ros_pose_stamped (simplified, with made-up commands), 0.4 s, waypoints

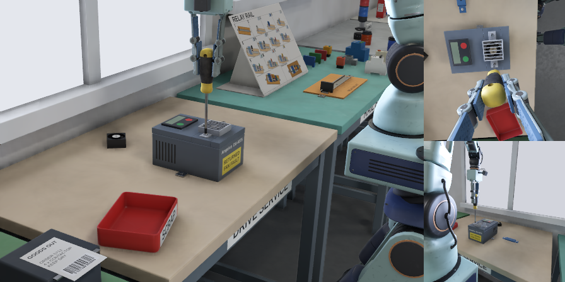R 429 204 271, 0 0 -100, -98 -22 0, 30. Base. Camera -253 1296 593, 48 -80 -36, -85 -53 3
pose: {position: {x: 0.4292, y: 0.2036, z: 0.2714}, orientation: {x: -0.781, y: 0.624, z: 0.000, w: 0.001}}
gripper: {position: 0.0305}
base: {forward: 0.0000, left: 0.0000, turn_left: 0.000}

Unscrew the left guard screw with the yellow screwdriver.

pose: {position: {x: 0.4276, y: 0.2034, z: 0.2675}, orientation: {x: -0.979, y: 0.203, z: 0.000, w: 0.000}}
gripper: {position: 0.0223}
base: {forward: 0.0000, left: 0.0002, turn_left: 0.000}
